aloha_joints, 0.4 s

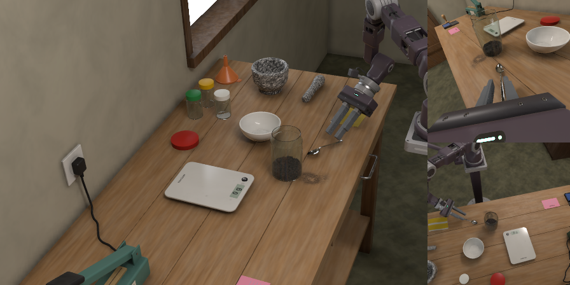R joints 48 72 -9 90 63 67 14, 422 -152 48, 38 68 -62, 87 -49 0, 26. Camera -1 1469 1203, 37 -73 -58, -91 -41 -7
[0.829, 1.264, -0.157, 1.577, 1.097, 1.164, 0.251, 0.23]

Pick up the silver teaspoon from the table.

[0.813, 1.290, -0.163, 1.530, 1.079, 1.189, 0.321, 0.18]
